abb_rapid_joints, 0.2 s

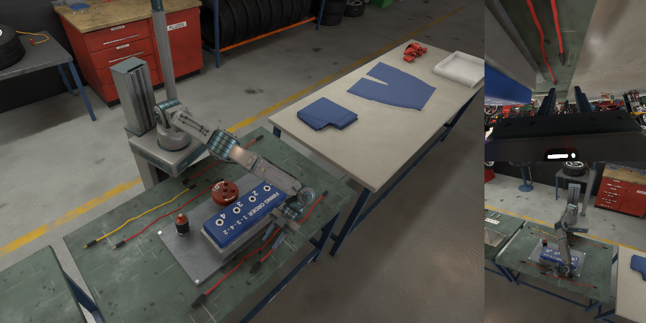R joints 18 75 40 59 -87 92 -48, 696 -174 133, -14 -76 -64, 98 -18 0, 36. Torso joints 568. Base. Camera 873 -702 1117, -36 60 -71, 84 55 4
MoveAbsJ [18.5,74.9,40.2,59.3,-86.9,91.7,-47.7], vmax, fine, tool0;
g_MoveTo 35.9;
Set_torso [567.9];
Set_base [0.0,0.0,0.0];

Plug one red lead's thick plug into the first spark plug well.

MoveAbsJ [18.4,75.0,40.2,59.2,-86.9,91.7,-47.8], vmax, fine, tool0;
Set_base [-0.1,0.0,0.0];
